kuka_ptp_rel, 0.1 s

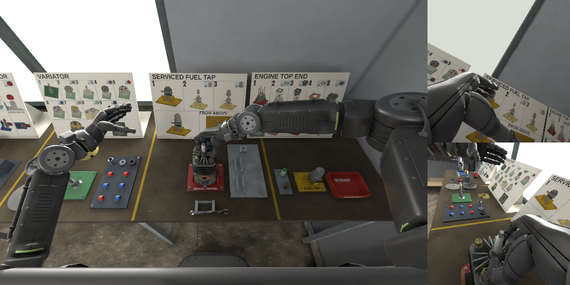R joints 86 32 -109 100 105 -26 14, 453 34 187, -38 32 -86, 65 76 0, 17, tips 14 19 90, 14 60 92, 5 37 63, -8 34 56, -18 33 50. L joints -7 34 14 117 84 -37 33, 504 255 299, 38 -90 -22, -92 -35 -17, 81, tips 13 10 103, 18 -89 104, 3 -89 105, -11 -90 102, -24 -88 86. Torso joints 810. Base. Head 0 53. Camera 128 1 672, 60 0 -80, 0 -100 0

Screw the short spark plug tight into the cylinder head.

R: PTP_REL {A1 2.44, A2 -0.44, A3 -3.13, A4 1.98, A5 -9.60, A6 2.67, A7 13.12}
R: GRIP(17.1)
L: PTP_REL {A1 0.00, A2 0.02, A3 0.01, A4 0.04, A5 -0.03, A6 -0.01, A7 0.07}
